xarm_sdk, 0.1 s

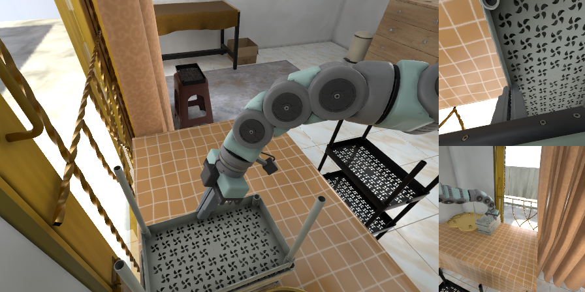R 646 -89 147, 42 0 -91, -1 100 0, 2. Base. Camera 706 191 614, -24 -70 -68, -95 32 1
arm.set_servo_cartesian([646.4, -89.2, 147.4, -180.0, 24.9, -179.6])
arm.set_gripper_position(17)
base.move(0.0, 0.0, 0.0)

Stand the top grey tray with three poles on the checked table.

arm.set_servo_cartesian([646.4, -89.2, 149.9, -180.0, 24.8, -179.6])
arm.set_gripper_position(2)
base.move(0.0, -0.1, 0.0)
